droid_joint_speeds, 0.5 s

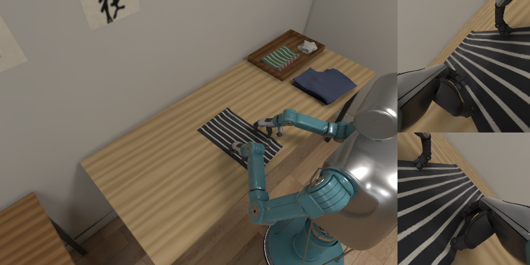R joints 31 12 -37 93 8 -71 26, 533 -90 16, 2 0 -100, 98 22 2, 54, tips 14 12 125, 21 81 126, 4 81 126. L joints 31 20 -41 99 8 -73 38, 518 120 16, 2 0 -100, -100 10 -2, 54, tips 15 -12 124, 21 -81 126, 4 -81 125. Torso joints 306. Base. Camera 28 792 1223, 48 -40 -78, -66 -75 -2

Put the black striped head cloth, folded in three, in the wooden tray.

[0.02, -0.01, 0.00, -0.04, 0.01, 0.02, -0.01, 0.79, 0.002, 0.038, -0.008, -0.002, -0.026, -0.004, 0.000, -0.017, -0.004, 0.02, -0.01, 0.00, -0.04, 0.01, 0.02, -0.01, 0.79, 0.003, -0.038, -0.008, -0.002, 0.027, -0.004, 0.000, 0.018, -0.002, 0.000, 0.000, 0.000, 0.000]
